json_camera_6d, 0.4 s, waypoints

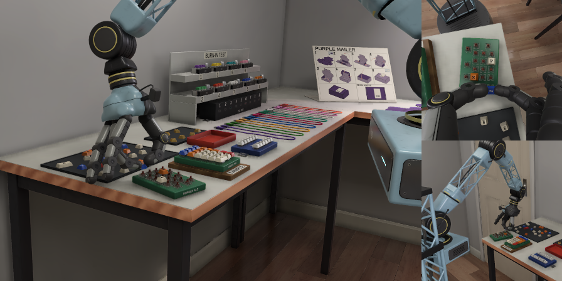R -146 56 1014, 24 97 -2, -69 15 -71, 11, tips 0 -19 157, 30 110 168, 0 15 160, -30 111 167. Camera 340, 4 -97 -24
{"arm": {"position": [-0.146, 0.056, 1.014], "rotation": [0.687, -0.186, -0.702, -0.686, 0.151, -0.712], "gripper": 0.011, "thumb": [0.000, -0.019, 0.157], "index": [0.030, 0.110, 0.168], "middle": [0.000, 0.015, 0.160], "ring": [-0.030, 0.111, 0.167]}}

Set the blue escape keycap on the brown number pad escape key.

{"arm": {"position": [-0.145, 0.065, 1.017], "rotation": [0.679, -0.188, -0.710, -0.695, 0.145, -0.704], "gripper": 0.007, "thumb": [0.000, -0.018, 0.157], "index": [0.030, 0.110, 0.168], "middle": [0.000, 0.012, 0.159], "ring": [-0.030, 0.111, 0.168]}}
